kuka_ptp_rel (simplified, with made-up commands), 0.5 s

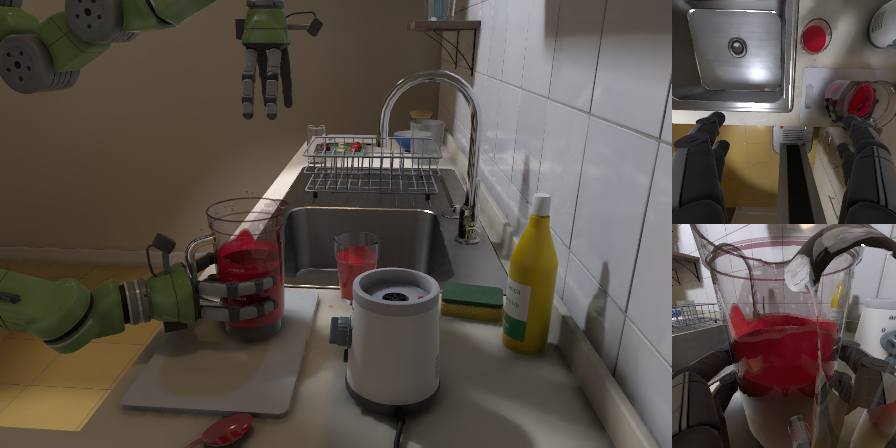R joints 1 -11 26 63 119 -40 -12, 632 -75 85, 86 52 0, 52 -86 0, 90, tips 18 -52 147, 18 54 147, -18 53 147, -18 -50 147. L joints -9 41 66 10 110 160 -151, 626 112 314, 0 0 -100, 0 -100 0, 126, tips 18 74 147, 18 -74 147, -18 -74 147, -18 74 147. Torso joints 818. Camera 816 -786 419, -8 94 -33, 100 9 0

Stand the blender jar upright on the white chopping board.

R: PTP_REL {A1 -0.11, A2 0.25, A3 -0.11, A4 -0.19, A5 0.06, A6 0.11, A7 -0.12}
R: GRIP(99.8)
R: SET_thumb({thumb_x 0.0, thumb_y -13.3, thumb_z -0.3})
R: SET_index({index_x 0.0, index_y 17.1, index_z -0.3})
R: SET_middle({middle_x 0.0, middle_y 17.0, middle_z -0.2})
R: SET_ring({ring_x 0.0, ring_y -16.3, ring_z -0.1})
L: PTP_REL {A1 0.01, A2 0.15, A3 -0.26, A4 0.06, A5 0.06, A6 -0.06, A7 0.04}
